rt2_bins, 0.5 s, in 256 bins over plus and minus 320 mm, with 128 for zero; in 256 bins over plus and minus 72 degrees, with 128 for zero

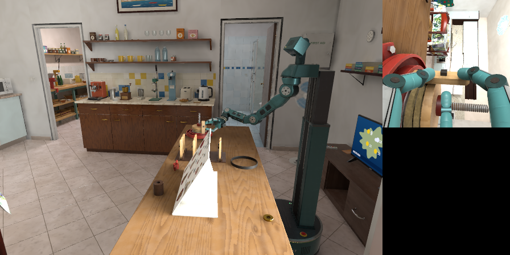R 666 -142 110, 85 53 -8, 32 -38 87, 42, tips 0 -29 153, 26 15 153, -26 15 153. Base. Camera 503 1736 635, 15 -95 -28, -99 -15 0

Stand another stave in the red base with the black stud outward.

0 113 145 140 102 120 169 179 128 128 128 128 128 128 128 128 128 128 128 128
